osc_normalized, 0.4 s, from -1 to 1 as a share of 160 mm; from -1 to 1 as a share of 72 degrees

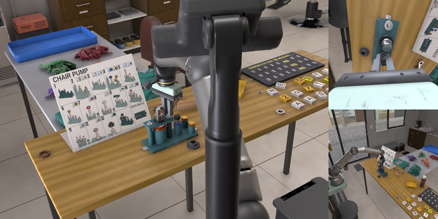R 652 -165 125, 0 0 -100, 97 25 0, 13. Base. Camera -425 437 861, 76 -41 -51, -51 -86 -6

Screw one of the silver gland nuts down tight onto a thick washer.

[0.000, 0.000, -0.031, 0.000, 0.000, 0.000, 1.00, 0.000, 0.000, 0.000]
